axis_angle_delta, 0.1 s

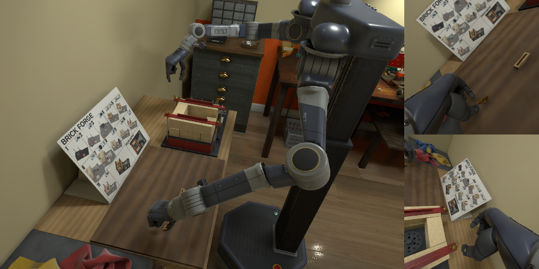R 600 -147 287, -1 4 -100, 71 70 2, 28, tips 16 17 125, 15 77 126, 6 43 74, -10 40 66, -22 39 60. L 452 470 55, 0 0 -100, -96 30 0, 8, tips 15 -30 125, 15 -63 125, 6 -44 74, -10 -40 66, -21 -39 59. Base. Camera 279 982 832, 12 -80 -59, -98 -20 8

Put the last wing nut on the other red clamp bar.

right position: 0.0 0.0 0.0; gripper: 2.8; thumb: 0.0 0.0 0.0; index: -0.1 0.0 -0.1; middle: 0.0 0.1 -0.1; ring: 0.0 -0.1 0.0; little: 0.0 0.0 -0.1
left position: 0.0 0.0 -0.8; rotation: -0.08 0.11 0.99 0.5; gripper: 0.8; thumb: 0.0 0.0 0.0; index: 0.0 -0.1 0.0; middle: 0.0 0.0 0.0; ring: 0.0 0.0 0.0; little: 0.0 0.0 0.0
